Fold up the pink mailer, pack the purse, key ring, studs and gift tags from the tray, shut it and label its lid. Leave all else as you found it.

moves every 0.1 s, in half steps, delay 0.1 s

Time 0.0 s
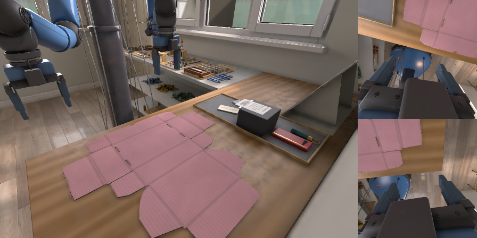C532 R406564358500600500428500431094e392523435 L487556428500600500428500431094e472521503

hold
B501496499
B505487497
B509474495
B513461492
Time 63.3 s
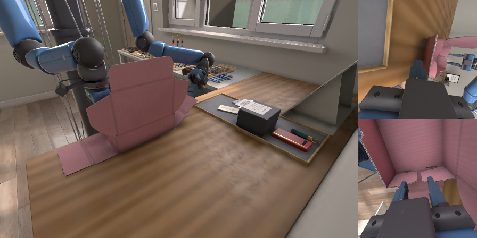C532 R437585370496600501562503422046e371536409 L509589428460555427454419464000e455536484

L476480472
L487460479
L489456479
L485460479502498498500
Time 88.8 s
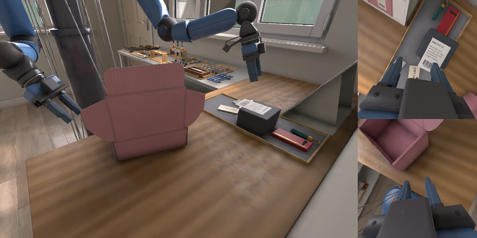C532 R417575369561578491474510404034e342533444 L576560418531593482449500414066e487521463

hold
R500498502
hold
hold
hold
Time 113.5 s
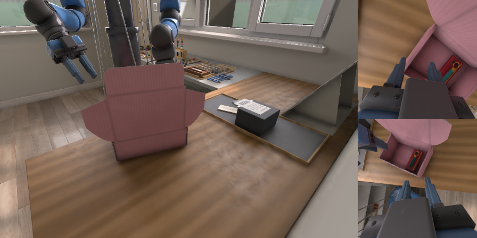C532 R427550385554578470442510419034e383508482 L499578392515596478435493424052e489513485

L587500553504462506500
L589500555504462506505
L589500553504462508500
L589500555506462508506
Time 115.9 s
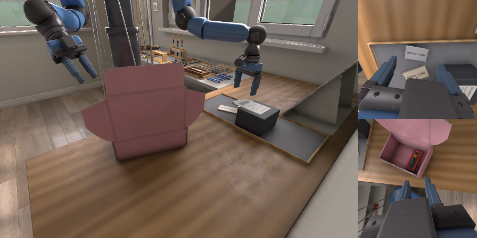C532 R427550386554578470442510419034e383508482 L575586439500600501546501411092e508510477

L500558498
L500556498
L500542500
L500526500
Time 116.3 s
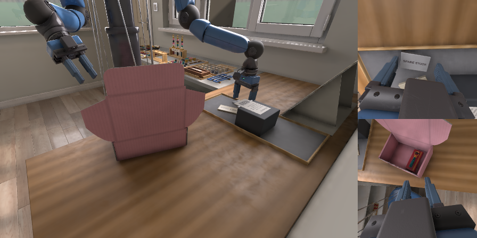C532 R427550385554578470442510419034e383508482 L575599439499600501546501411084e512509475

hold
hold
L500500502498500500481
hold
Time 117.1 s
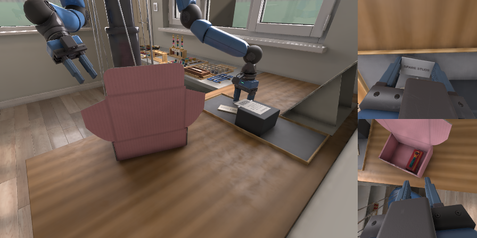C532 R427550386554578470442510419034e383508482 L575601439500600500546500411069e512509475

L498498500500500500494
hold
L500500500
hold
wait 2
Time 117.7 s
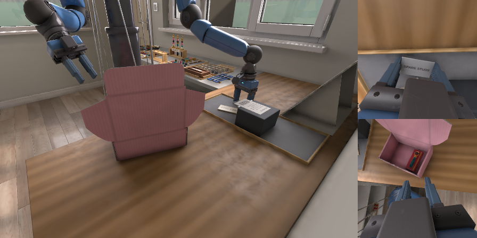C532 R427550385554578470442510419034e383508482 L575601439500600500546500411069e512509475

hold
hold
L500498502
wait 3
L500488500500500500505
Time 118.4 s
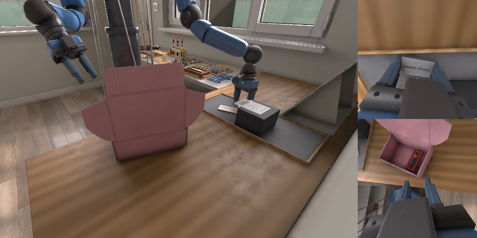C532 R427550386554578470442510419034e383508482 L575601439500600500546500411069e512509475

L496472498500502500500
L483450491500508500500
L465436484500516500500
L439446474500528500500
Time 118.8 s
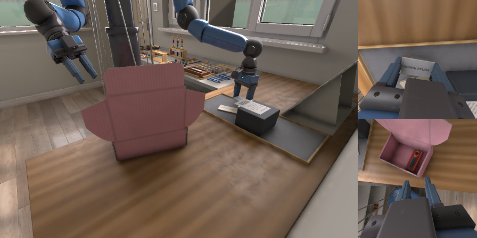C532 R427550385554578470442510419034e383508482 L572591437500600500540500408069e506510478

L420464463500538500500
L415474455500542500500
L415478451500542502500
L415482451500542502500
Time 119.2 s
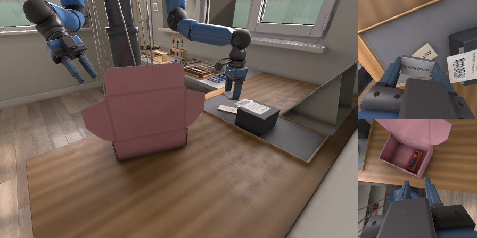C532 R427550386554578470442510419034e383508482 L556584429501600500514500401069e497512481

L415482451500542502500
L415482449500544502500
L415484449500544500500
L415486447498544500500
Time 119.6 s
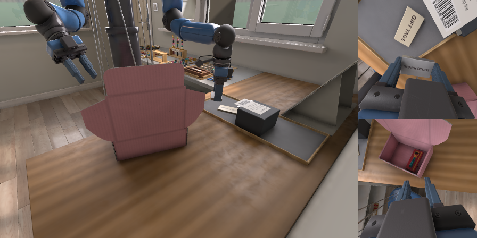C532 R427550386554578470442510419034e383508482 L535580417501600501478501403069e492512484

L417486443500544502500
L419486443500544502500
L419488441500544502500
L419490441500544502500
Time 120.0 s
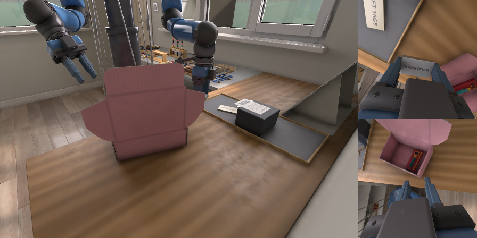C532 R427550386554578470442510419034e383508482 L519577406501600500450501413069e492512481

L420490439500544502500
L420492439500544502500
L422494437500546500500
L424496435498546500500
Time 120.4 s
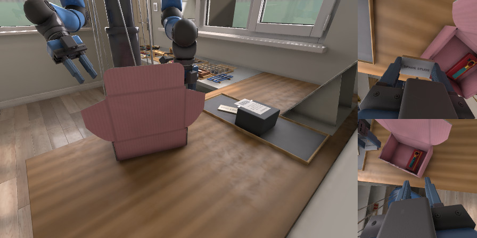C532 R427550386554578470442510419034e383508482 L501576393500600501424501435069e491511473

L426500435498544502500
L435520442500538502500
L447544451500532500500
L468570470500518500500
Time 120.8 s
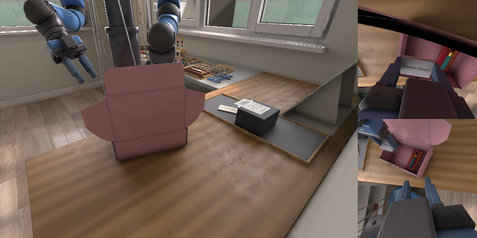C532 R427550385554578470442510419034e382508482 L485580378501600501406501465069e488507456

L489586489498506502500
L500580500
L504562502
L504542502
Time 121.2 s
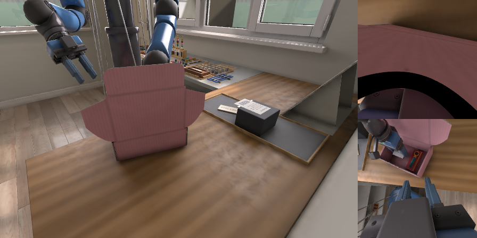C532 R427550385554578470442510419034e382508482 L483597377500600500405500467069e487504449

L502526500500500500512
L500512502
hold
hold
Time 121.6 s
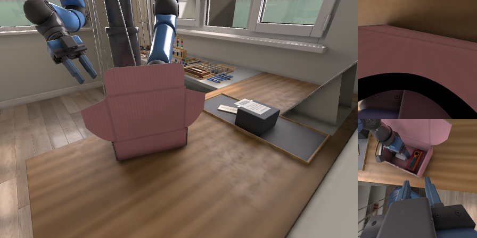C532 R427550385554578470442510419034e383508482 L483601377500600500405500467081e487503446

hold
hold
L500458498
L502416500
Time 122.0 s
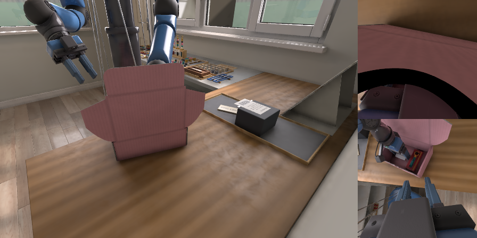C532 R427550385554578470442510419034e383508482 L483597377500600500405500467081e487504449

L508404506500498500500
L519412515500494500500
L544440533500486500500
L569474548502478500497
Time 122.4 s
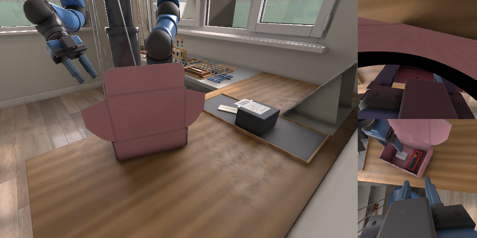C532 R427550386554578470442510419034e383508482 L488579380500600499407500462081e489508460

L581492555502474500500
L583498555500474498500
L583500557500474498500
L583500557502474500500
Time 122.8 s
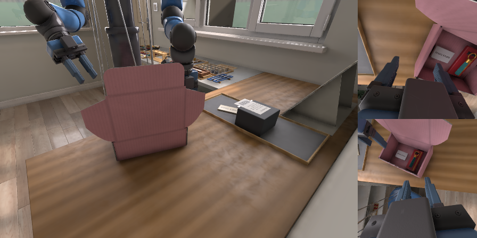C532 R427550385554578470442510419034e383508482 L506578393500600500417500445078e492511471

L581500557502474500500
L581500555500474498497
L581500555500474498500
L581500555500474498500
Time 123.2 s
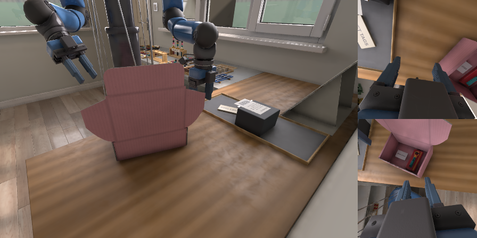C532 R427550386554578470442510419034e383508482 L524578405500600500429500429075e493512478

L583500555500474498500
L583500557502474500500
L581500555502474500500
L581498553500474498497
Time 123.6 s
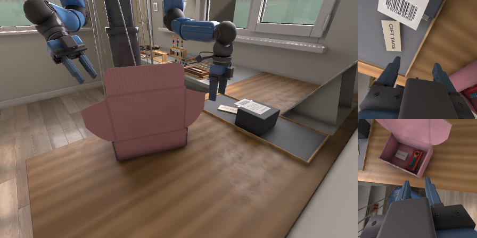C532 R427550386554578470442510419034e383508482 L543578417499600500445500416075e495512481

L583498555500474498500
L577500551502476498500
L546500531502486498500
L515498509
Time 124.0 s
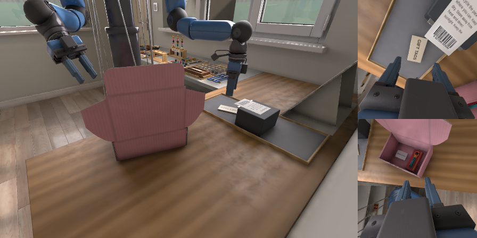C532 R427550386554578470442510419034e383508482 L557578428500600500460500409072e498512480

L502500500500500500500
hold
hold
hold
